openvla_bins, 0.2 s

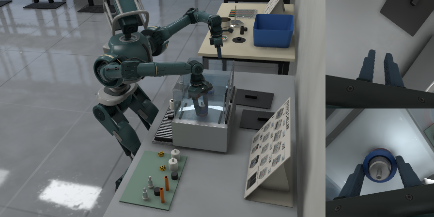R 191 -4 1742, 19 88 43, -68 44 -59, 57. L 335 -314 2106, 20 84 51, -3 52 -85, 18. Base. Camera 1158, -7 -83 -55

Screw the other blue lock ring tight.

128 128 128 132 196 172 123 128 128 128 128 128 128 41 128 128 128
